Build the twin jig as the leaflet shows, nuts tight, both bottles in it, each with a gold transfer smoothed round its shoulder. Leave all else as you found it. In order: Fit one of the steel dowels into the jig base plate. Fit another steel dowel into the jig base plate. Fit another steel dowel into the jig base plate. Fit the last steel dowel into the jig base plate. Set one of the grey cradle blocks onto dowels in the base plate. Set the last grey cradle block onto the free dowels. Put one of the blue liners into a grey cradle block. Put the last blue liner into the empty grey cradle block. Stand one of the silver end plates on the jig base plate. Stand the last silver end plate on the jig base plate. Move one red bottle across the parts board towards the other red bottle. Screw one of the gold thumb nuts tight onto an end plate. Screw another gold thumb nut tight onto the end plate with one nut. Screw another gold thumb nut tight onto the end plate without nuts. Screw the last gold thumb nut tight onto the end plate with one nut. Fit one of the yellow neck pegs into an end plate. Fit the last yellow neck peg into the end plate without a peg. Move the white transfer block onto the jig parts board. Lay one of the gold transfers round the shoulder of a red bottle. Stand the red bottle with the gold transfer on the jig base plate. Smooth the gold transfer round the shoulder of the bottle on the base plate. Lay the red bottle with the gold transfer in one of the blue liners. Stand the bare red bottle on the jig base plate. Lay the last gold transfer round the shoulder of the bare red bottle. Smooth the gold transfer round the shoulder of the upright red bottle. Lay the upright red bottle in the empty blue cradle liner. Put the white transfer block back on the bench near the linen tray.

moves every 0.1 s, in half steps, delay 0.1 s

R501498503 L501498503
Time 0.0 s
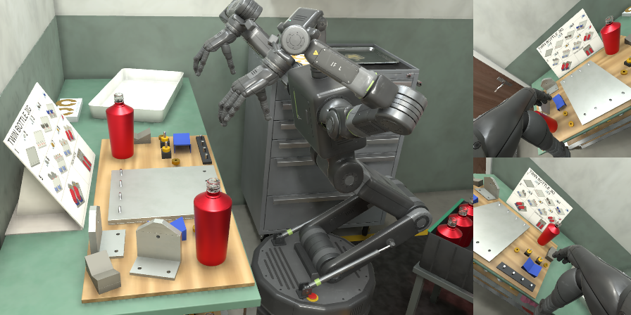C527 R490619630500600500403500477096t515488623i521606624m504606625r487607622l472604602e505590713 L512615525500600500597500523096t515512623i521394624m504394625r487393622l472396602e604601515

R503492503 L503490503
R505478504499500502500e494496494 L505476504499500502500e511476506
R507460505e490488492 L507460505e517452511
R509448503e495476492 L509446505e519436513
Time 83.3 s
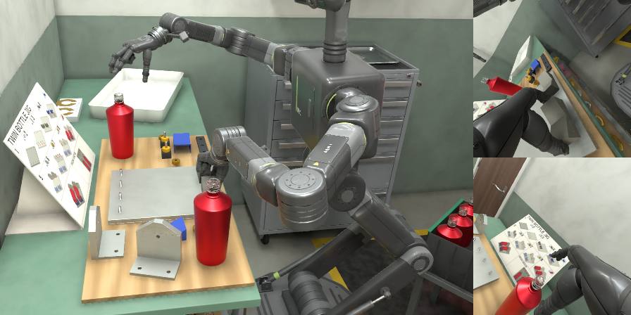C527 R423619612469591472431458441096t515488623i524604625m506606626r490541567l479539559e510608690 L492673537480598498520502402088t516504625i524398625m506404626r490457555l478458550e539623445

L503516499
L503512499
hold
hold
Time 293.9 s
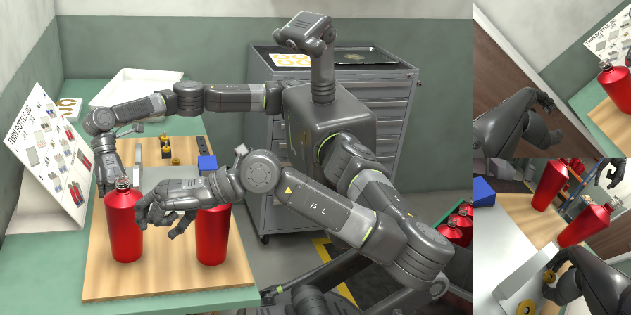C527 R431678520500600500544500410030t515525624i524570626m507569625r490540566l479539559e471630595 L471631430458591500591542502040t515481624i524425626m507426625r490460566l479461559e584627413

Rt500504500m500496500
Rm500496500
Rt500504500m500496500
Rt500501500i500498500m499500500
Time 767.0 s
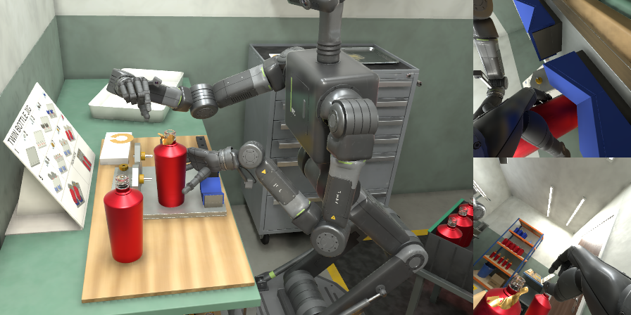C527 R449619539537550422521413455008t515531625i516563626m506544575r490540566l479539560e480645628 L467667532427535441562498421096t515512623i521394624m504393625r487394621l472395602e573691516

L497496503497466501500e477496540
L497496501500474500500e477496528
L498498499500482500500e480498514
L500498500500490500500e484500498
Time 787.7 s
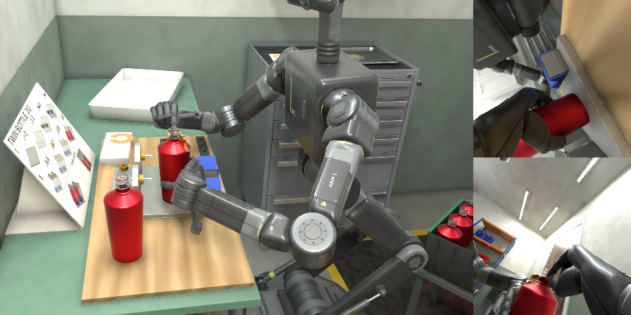C527 R465634544520524405496403474000t512542623i517551623m506544566r490541558l479540552e504670648 L467667534433534566429498430071t516491624i522406626m505405625r488405621l472398604e548652451

Rt505516494i502486494r500501499l500501499
R503498503t505515494i502487494m500501498l500501499
Rt507513495i502489495r499501499
R503498503502502501500t507511497i502492497r499501499
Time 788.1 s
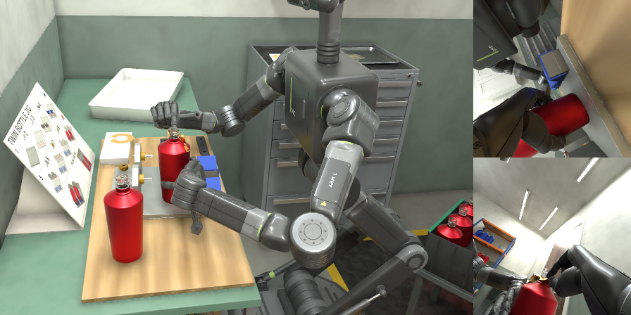C527 R465634545520524405496403474000t510543622i517549623m506545563r490542556l478541551e504670648 L467667534433534566429498430071t516492624i522406626m505405625r488405621l472398604e548652451

R504496501504502501500t506509497i501494497r500501499
R506496502506500502500t506508498i501495498
R506496502506500502500t506505499i500497499r500501500
R505496504506500502500t506503500i500498500
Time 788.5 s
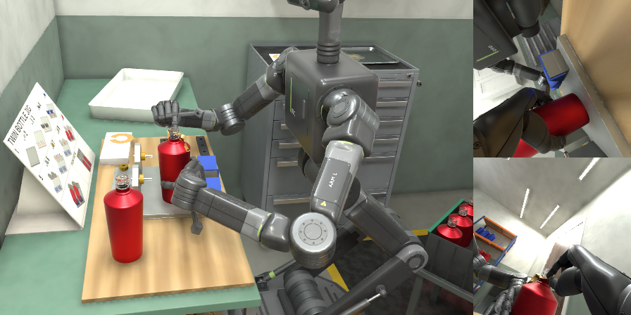C527 R466634545519528406497404471000t510543623i517550624m506545563r490543556l478541551e503669650 L467667534433534566429498430071t516491624i522406626m505405625r488405621l472398604e548652451

R505496504506500502500t506502500i500499500m500500501
R505496504506500502500t505501500i499500500m500500502r500499502l500500501
R506496502504500499500m500499503r500499503l501499502
R506496502504500499500t503502500i500499500m500499503r500499503l501499503
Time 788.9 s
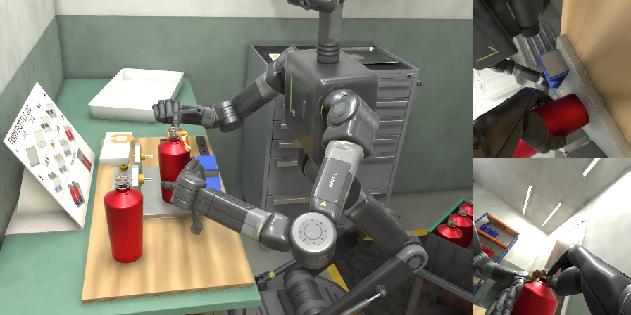C527 R466634545519532407498406467000t514541624i517553625m507545565r490542558l478541552e502667652 L467667534433534566429498430071t516491624i522406626m505405625r488405621l472398604e548652451

R504496501504500501500t501501500i500499500m500499504r500499503l501499503
R503498503504500501500t501501500i500499500r500499503l500499503
Rm500500503
R502498501m500500502r500500502l500500502
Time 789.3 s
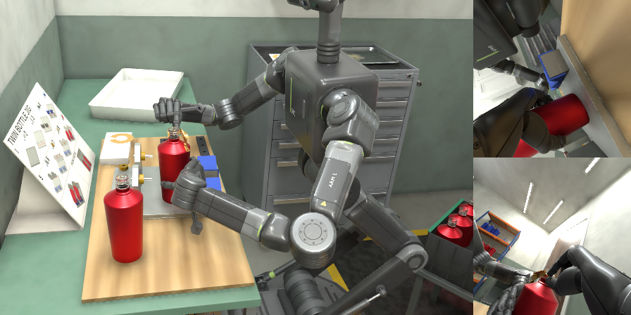C527 R467634546519534408498406465000t514540624i516554625m507543569r490541561l478540556e502666654 L467667534433534566429498430071t516491624i522406626m505405625r488405621l472398604e548652451

Rm500500502
Rr500500502
Rm500500501
Ri500499500m500500501l501500501
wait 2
Rm500500501
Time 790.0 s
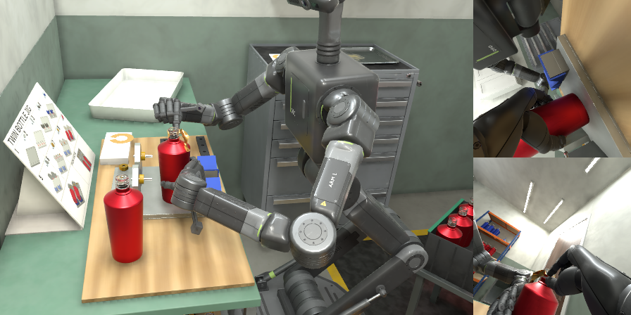C527 R467634545519534408498406465000t514540624i516554626m506543572r490541564l479540558e501666654 L467667534433534566429498430071t516491624i522406626m505405625r488405621l472398604e548652451

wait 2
R503498503
R503496503502500501500
R503496503
R505496504502500501500
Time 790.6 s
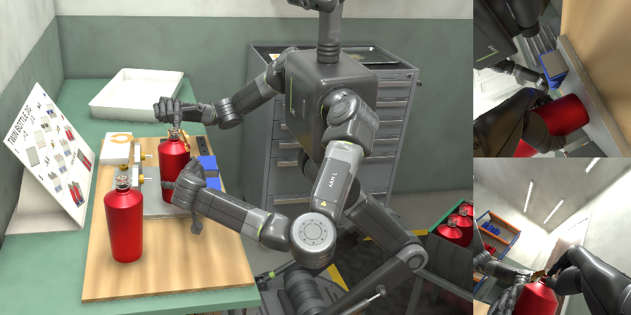C527 R467634546518535408498407464000t514540624i516554626m506543572r490541564l479540558e501665654 L467667534433534566429498430071t516492624i522406626m505405625r488405621l472398604e548652451

R504498506504500501500
R504496506
R504496506502498501500
R505496504502498501500
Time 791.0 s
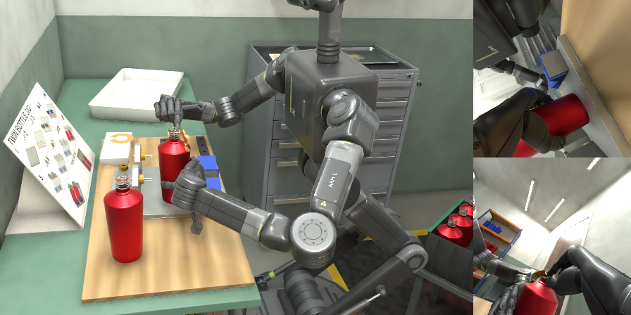C527 R467634547519537409499407462000t514540624i516554626m506543572r490541564l479540558e501664655 L467667534433534566429498430071t516491624i522406626m505405625r488405621l472398604e548652451

R503496503504500501500
R503496503
hold
Rt501499500i500501500m500500502r500500502l500500502
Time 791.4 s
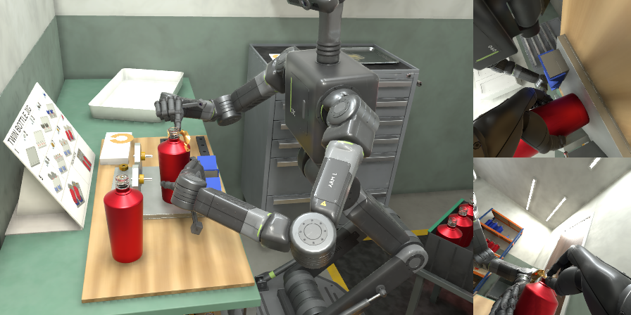C527 R468633547518539410500408461000t514541624i516554626m506543572r490541564l479540558e500663656 L467667534433534566429498430071t516491624i522406626m505405625r488405621l472398604e548652451

R501498503t501498500i500502500
Rt500498500 Lt502445481i498532498r501509500
Rr500499501l500499501
Rt500496500i499504500l500499500
Rt500492500i499508500
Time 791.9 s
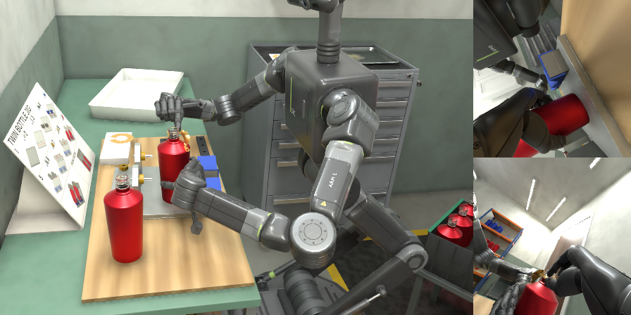C527 R468633547518539410500408461000t515538624i516556626m506543574r490540566l479539560e500663657 L467667534433534566429498430071t516492625i521406626m504405625r488405621l472398604e548652451

hold
hold
hold
hold
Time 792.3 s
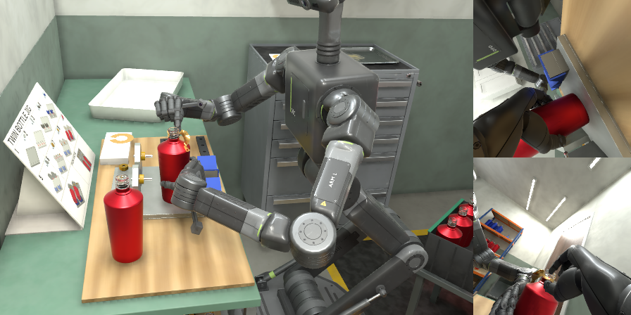C527 R468633547518539410499408460007t515531624i515563626m507543574r490540566l479539560e500663657 L467667534433534566429498430071t516492624i521406626m504405625r488405621l472398604e548652451

R503496503502498501500
R500494511506496502500
R498490518510494502500
R497488520512490502500
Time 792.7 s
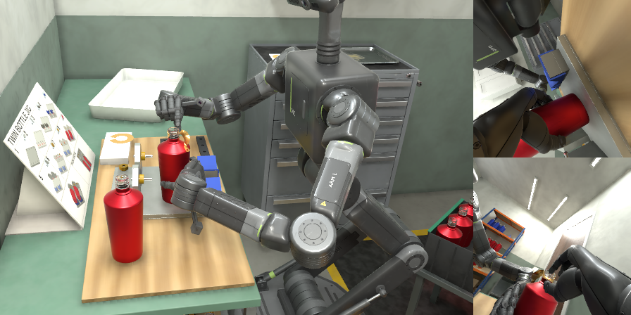C527 R467633549520542412501410457008t515531624i515563626m507543574r490540566l479539560e499661658 L467667534433534566429498430071t516492625i521406626m504405625r488405621l472398604e548652451

R493488519511488504500
R483486513512482509500
R473482509511478510500
R466478507513474511500
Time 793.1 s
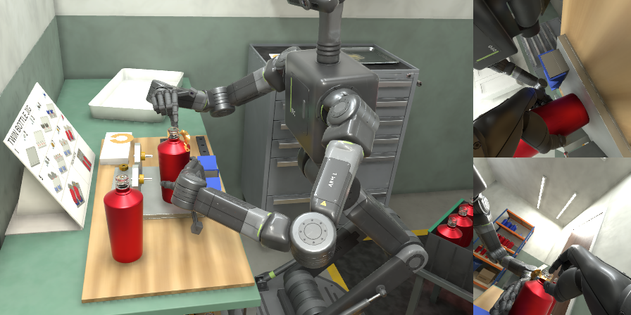C527 R464630552528551419511414450008t515531624i515563626m507543574r490540566l479539560e492654656 L467667534433534566429498430071t516491625i521406626m504405625r488405621l472398604e548652451

R461476507514472514500
R463476508514470514500
R468478507513474511500
R477484504510482508500e468452465
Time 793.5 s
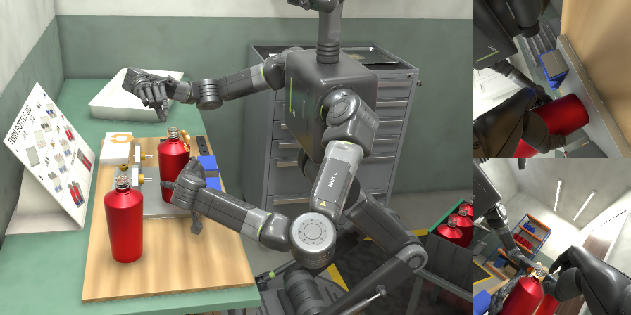C527 R456627554539561431529421446008t515531624i515563626m507543574r490540566l479539560e482643645 L467667534433534566429498430071t516491625i521406626m504405625r488405621l472398604e548652451

R488490504506488506500
R494494504
R499496502501498503500
hold
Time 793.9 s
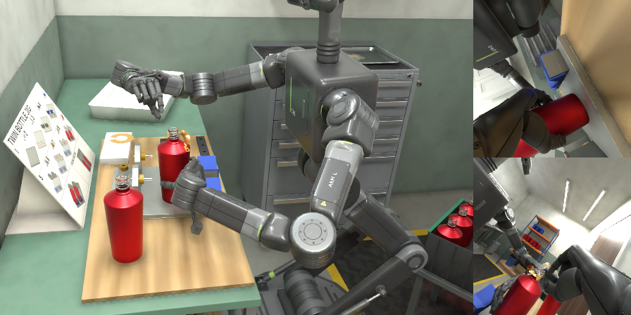C527 R454626555541564435535423446008t515531624i515563626m507543574r490540566l479539560e479638642 L467667534433534566429498430071t516491625i521406626m504405625r488405621l472398604e548651451

R502496501
R502496501500500500500
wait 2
R501496498503504499500t500496500i500504500
R499494496504508499500t500490500i500510500
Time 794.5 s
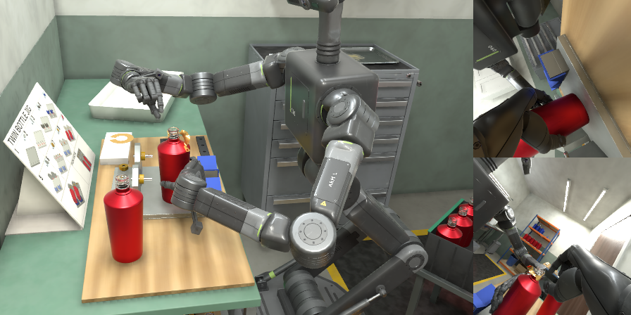C527 R454625554541564435535423446008t515531624i515563626m507543574r490540566l479539560e479638642 L467667534433534566429498430071t516491625i521406626m504405625r488405621l472398604e548651451

R500492494506514500500t500485500i499514500
R501490492509518499500t500483500i499517500
R500488489511522498500t500482500i500517500
R497486486511524498500t500482500i500517500
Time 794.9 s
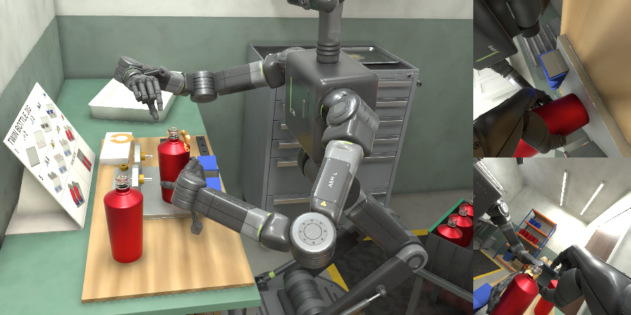C527 R453624553535568435528427438034t515513624i515581626m507543574r490540566l479539560e480637646 L467667534433534566429498430071t516491625i521406626m504405625r488405621l472398604e548651451

R498484482513526498500t500482500i500517499
R496484482515530499500t500483499i500516498
R496484482515530499500
R496484482515530499500e497462525
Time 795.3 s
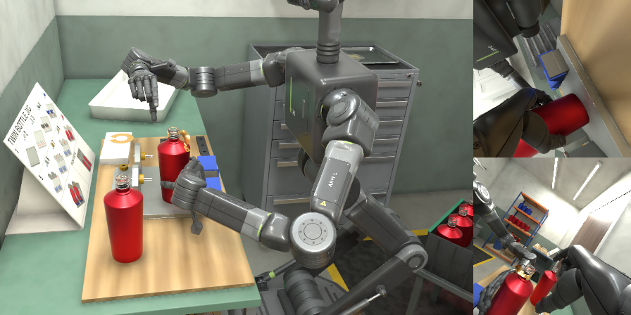C527 R451622549522574437513434426068t515491624i515603624m507543574r490540566l479539560e479632651 L467667534433534566429498430071t516491625i521406626m504405625r488405621l472398604e548651451

R499484480516530497500
R498482482516532497500
R497484480513532498500
R496484482513530498500
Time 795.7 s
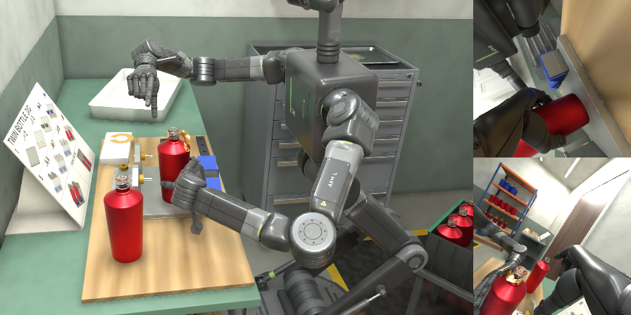C527 R450619545510581443494443418071t515488623i515605624m507543574r490540566l479539560e479623654 L467667534433534566429498430071t516491625i521406626m504405625r488405621l472398604e548652451

R497488480516530497500
R497492480516530497500
R497496480516530497500
R497498480515530499500
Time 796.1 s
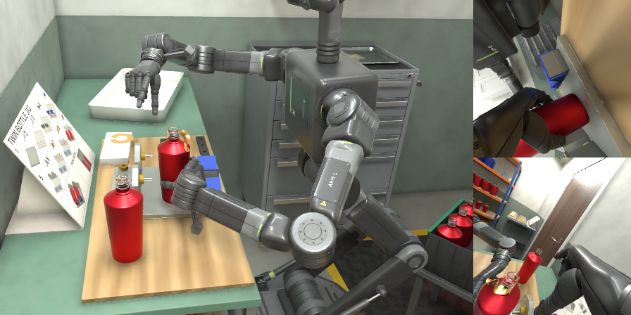C527 R448618540500587451475452416071t515488623i515605624m507543574r490540566l479539560e477612653 L467667534433534566429498430071t516491625i521406626m504405625r488405621l472398604e548652451

R497500480515532499500e493448478
R497502480516532497500e492452474
R495500479516530497500e491458465
R495502479516530497500e490464456
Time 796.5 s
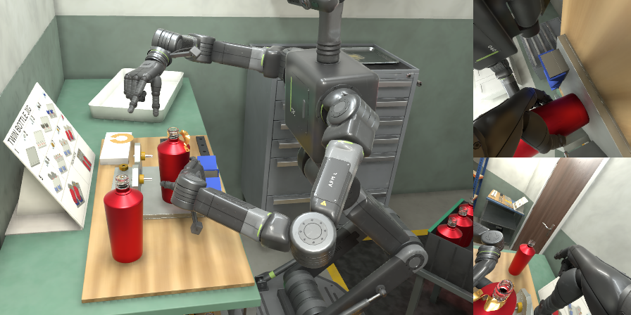C527 R447619536492592462456463418071t515488623i515605624m507543574r490540566l479539560e475603648 L467667534433534566429498430071t516492625i521406626m504405625r488405621l472398604e548652451

R495498479515530499500e492464452
R497500480513530498500e494466453
R496500482513528498500
R497502486513524498500
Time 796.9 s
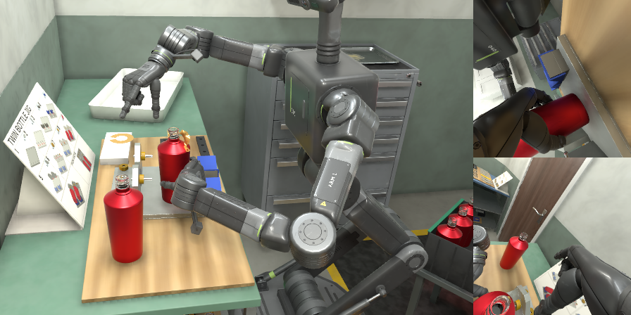C527 R445619532486596475438472427071t515488623i515605624m507543574r490540566l479539560e474595638 L467667534433534566429498430071t516492624i521406626m504405625r488405621l472398604e548652451

R498500489511520500500
R499498491508516501500
R498498493504512499500
R499498496504508499500
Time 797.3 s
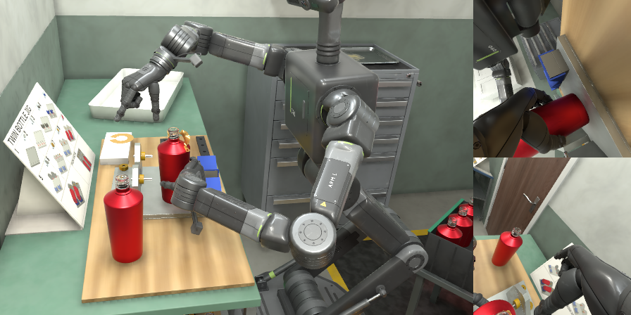C527 R444620530484597484428478434071t515488623i515605624m507543574r490540566l479539560e474592631 L467667534433534566429498430071t516492625i521406626m504405625r488405621l472398604e548652451

R501498498503504499500
R502498501
R501498503500502500500
hold
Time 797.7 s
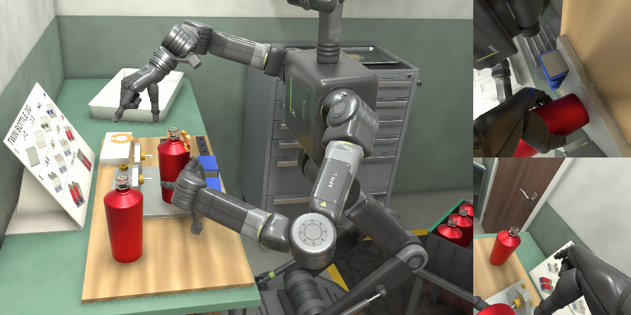C527 R443620529484598486426479436071t515488623i515605624m507543574r490540566l479539560e474591630 L467667534433534566429498430071t516491625i521406626m504405625r488405621l472398604e548652451

hold
Lt501445480i500532498r500510501
hold
hold
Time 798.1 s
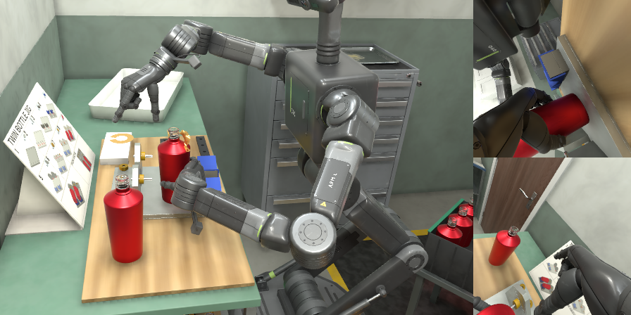C527 R443620529484598487426479436071t515488623i515605624m507543574r490540566l479539560e474591630 L467667534433534566429498430071t515492624i522406626m505405625r488405621l472398604e548652451

hold
hold
hold
hold
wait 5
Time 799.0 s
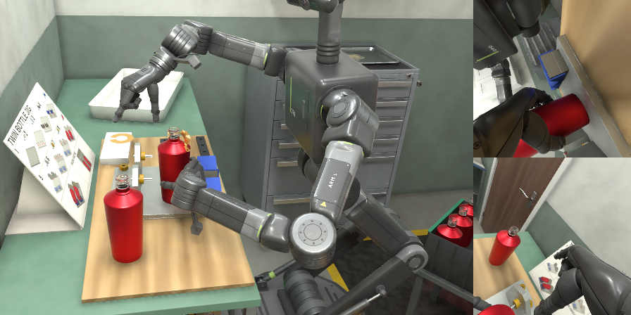C527 R443620529484598487426479436071t515488623i515605624m507543574r490540566l479539560e474591630 L467667534433534566429498430071t515492624i522406626m505405625r488405622l472398604e548652451

Lt503445480r500509500
L502494501
L504490501500496500500
L503488503500492500500
R503498503 L505490504499484502500
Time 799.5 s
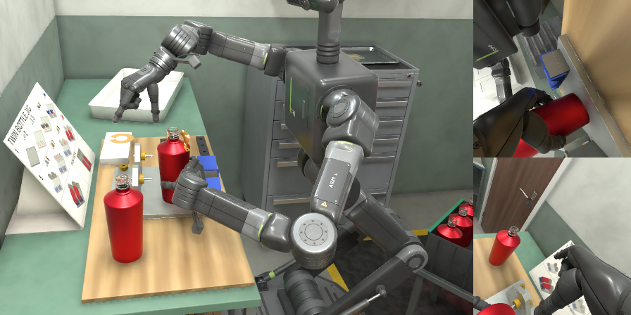C527 R443620529484598487426479436071t515488623i515605624m507543574r490540566l479539560e474591630 L467666534432534564431498428071t517492624i522406626m505405625r488405621l472398604e549651450

L507492505499476502500
L507494505500470500500
L507496505500468500500
L507498505500468500500
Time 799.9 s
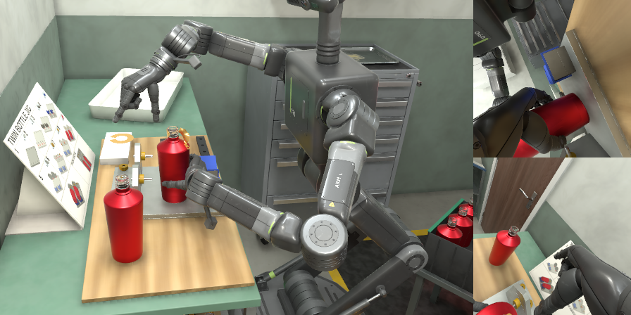C527 R444620529484598487426479436071t515488623i515605624m507543574r490540566l479539560e474591630 L467666534420534549447498415071t517492624i522406626m505405625r488405621l472398604e555650447

L507496505500468500500e515474482
L506494506500468500500
L506492506499470502500
L508494507501472503500e509502499
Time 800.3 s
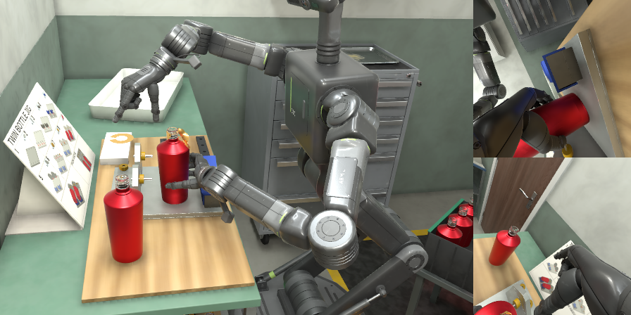C527 R444620529484598487426479436071t515488623i515605624m507543574r490540566l479539560e474591630 L468666534411535529468497405071t517492624i522406626m505406625r488405621l472398604e557644444

L505494508502476501500e517538517
L505494508502474501500e523566532
L504494506500470500500
L502496505499466502500
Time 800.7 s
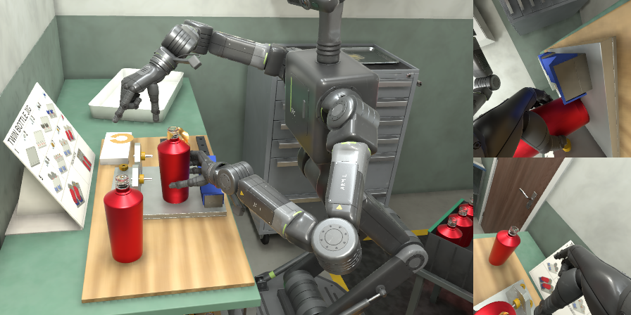C527 R444620529484598487426479436071t515488623i515605624m507543574r490540566l479539560e474591630 L469666535407535511487498401071t517492624i522406626m505405625r488405621l472398604e561656450

L501494504499466502500
L502494507499466502500
L502494507499468502500
L502496507499468502500
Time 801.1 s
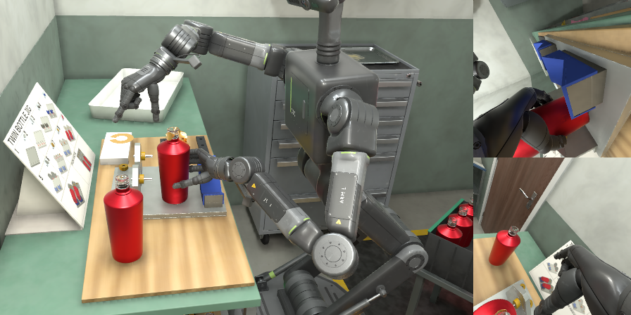C527 R444620529484598487426479436071t515488623i515605624m507543574r490540566l479539560e474591630 L469665535407534488512498401071t517492624i522406626m505405625r488405621l472398604e565672464

L500496506500468500500t499445481r501509500
L501496509500468500500
L501496509499468502500
L502496507499468502500
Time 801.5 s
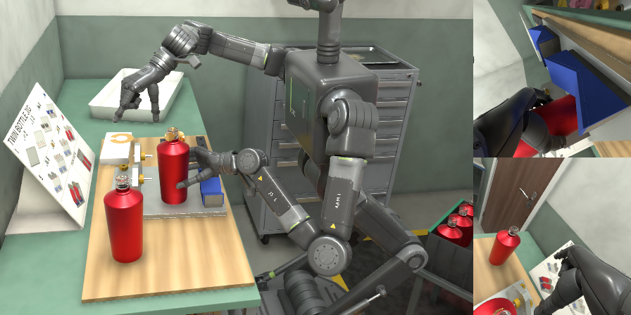C527 R443620529484598487426479436071t515488623i515605624m507543574r490540566l479539560e474591630 L468666535412534467535498406071t516492624i522407626m505406625r488405621l472398604e566683481

L500496506500468500500
L500496506498468499500
L500496506497468501500e488514564
L500496506499468502500e478504543
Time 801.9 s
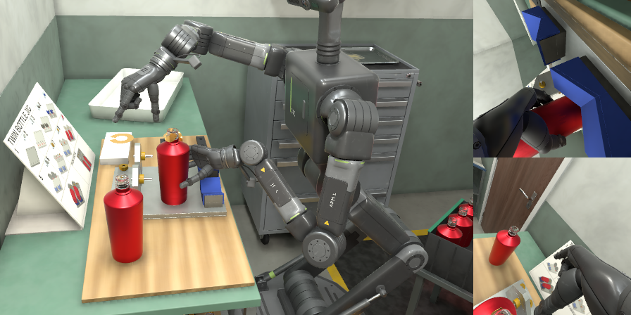C527 R443620529484598487426479436071t515488623i515605624m507543574r490540566l479539560e474591630 L468666535423535447556498417071t516492625i522407626m505406625r488405621l472398604e566689498

L498494506499470502500e469500531
L501496504500476500500e472500524
L501496503500482500500e477500515
L501500503499490502500e485498501
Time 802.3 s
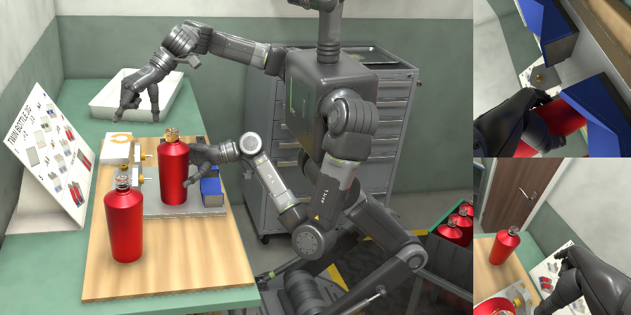C527 R443620529484598487426479436071t515488623i515605624m507543574r490540566l479539560e474591630 L468666535434535433570498429071t516492625i522407626m505406625r488405621l472398604e560689503

L502502501e490496488
Le495496485
L503500499
hold
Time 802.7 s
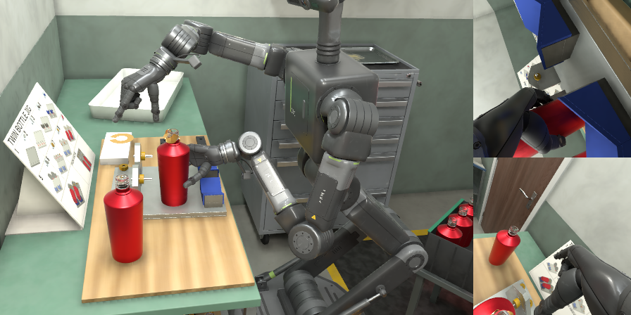C527 R444620529484598486426479436071t515488623i515605624m507543574r490540566l479539560e474591630 L468667535435534432571498430071t515492624i522407626m505405625r488405621l472398604e559688501

hold
hold
hold
hold
Lt504445480i498531498r500510501
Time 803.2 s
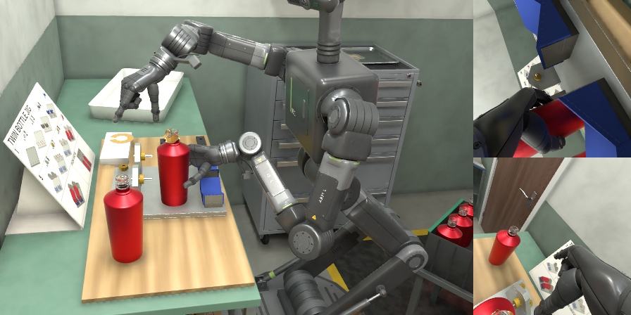C527 R443620529484598487426479436071t515488623i515605624m507543574r490540566l479539560e474591630 L468667535435534432571498430071t514492624i522407626m505406625r488405621l472398604e559688501

hold
hold
hold
L502500501t501465493i499519500m500514499r500506500
Lt500494500i500503500m500502500r500501500
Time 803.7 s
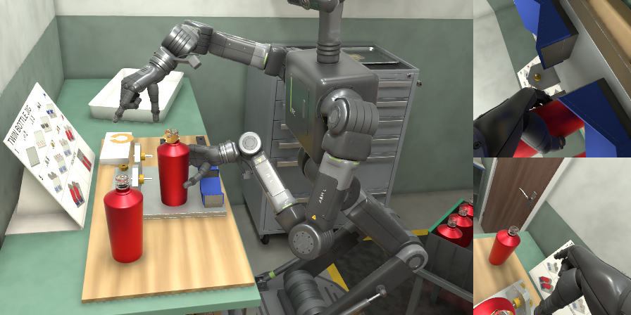C527 R443620529484598487426479436071t515488623i515605624m507543574r490540566l479539560e474591630 L468667535435534432571498430071t515492624i521407626m504406625r488405621l472398604e559688501

Lt500501500i500499500m500499500r500499500
Li500498500m500498500r500498500
Lt500501500i500498500m500498500r500498500
Lt500501500i500498500m500498500r500497500
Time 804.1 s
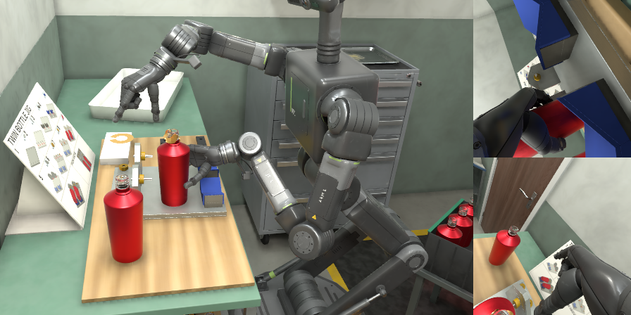C527 R444620529484598487426479436071t515488623i515605624m507543574r490540566l479539560e474591630 L468667535435534432571498430077t514495624i521404626m504403625r487403621l472398604e559688501

Lt501509500i500493499m500493500r500493500l500499500
Lt501515499i500492499m500491500r500492500l500498499
Lt501515499i500494499r500493500
Li500497499
